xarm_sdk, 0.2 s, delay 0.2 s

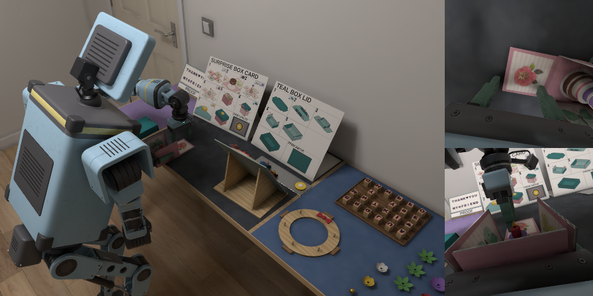R 404 52 839, 100 -2 -9, -2 -100 -1, 96. L 508 70 824, -6 1 -100, -100 2 6, 70. Base. Camera -290 -1166 1917, 51 60 -62, 75 -66 -3
right.set_servo_cartesian([404.0, 52.1, 839.2, -176.3, -84.8, -4.8])
right.set_gripper_position(742)
left.set_servo_cartesian([507.9, 70.3, 824.4, 176.7, 0.3, -90.9])
left.set_gripper_position(541)
base.move(0.0, 0.0, 0.0)

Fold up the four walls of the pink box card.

right.set_servo_cartesian([403.8, 52.1, 839.1, -176.8, -84.9, -4.3])
right.set_gripper_position(740)
left.set_servo_cartesian([498.4, 70.1, 819.0, 176.8, 0.3, -90.9])
